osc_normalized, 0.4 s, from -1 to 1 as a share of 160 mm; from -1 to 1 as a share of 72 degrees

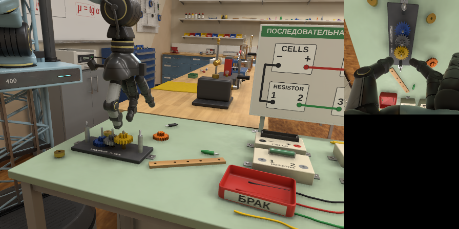R 697 46 929, 0 0 -100, -37 93 0, 40, tips 0 -33 176, 30 124 158, 0 31 178, -30 124 157. Camera 1235 -385 1148, -62 73 -29, 76 65 3

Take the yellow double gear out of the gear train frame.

[-0.011, -0.005, -0.009, 0.000, 0.000, 0.000, 0.47, 0.000, 0.000, 0.000, 0.000, -0.007, 0.002, 0.000, 0.000, 0.000, 0.000, 0.000, 0.000]
